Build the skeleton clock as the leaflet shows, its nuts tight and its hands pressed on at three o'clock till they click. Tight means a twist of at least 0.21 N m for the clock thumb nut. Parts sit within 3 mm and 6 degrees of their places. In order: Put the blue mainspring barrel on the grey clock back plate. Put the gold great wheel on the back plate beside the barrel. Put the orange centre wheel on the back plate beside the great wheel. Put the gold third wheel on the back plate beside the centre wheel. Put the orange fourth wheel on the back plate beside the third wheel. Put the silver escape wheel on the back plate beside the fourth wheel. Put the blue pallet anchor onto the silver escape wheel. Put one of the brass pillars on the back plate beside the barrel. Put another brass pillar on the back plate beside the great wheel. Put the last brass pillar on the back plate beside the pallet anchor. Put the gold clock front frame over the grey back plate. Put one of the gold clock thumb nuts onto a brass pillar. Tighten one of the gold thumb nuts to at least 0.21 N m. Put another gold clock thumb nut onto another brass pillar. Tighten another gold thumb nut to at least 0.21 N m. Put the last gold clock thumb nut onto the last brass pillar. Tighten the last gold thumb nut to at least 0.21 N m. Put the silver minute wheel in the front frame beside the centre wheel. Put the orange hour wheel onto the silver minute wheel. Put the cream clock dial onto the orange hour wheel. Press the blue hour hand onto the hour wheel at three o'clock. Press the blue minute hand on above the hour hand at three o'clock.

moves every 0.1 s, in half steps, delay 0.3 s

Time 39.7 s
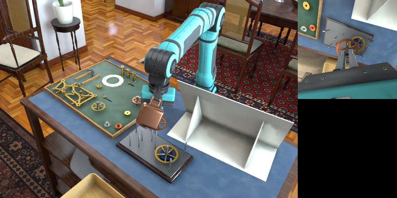C538 R516665426500600500599500488011

hold
hold
R499496504
hold
R497496503
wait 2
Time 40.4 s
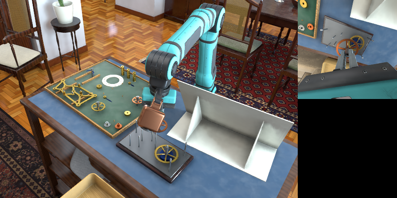C538 R516665425500600500599500488011

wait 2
R501498503
R501502503
R501506503
R501508503
R501510503
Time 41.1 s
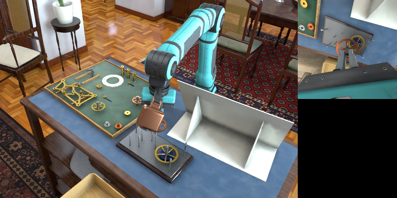C538 R515665425500600500599500488011

R501512503
R501514503
R501514503
R501514503
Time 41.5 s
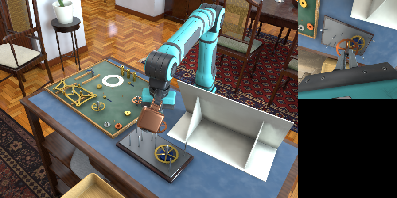C538 R515666425500600500599500488011

R501512503
R501512503
R499512502
R499512502
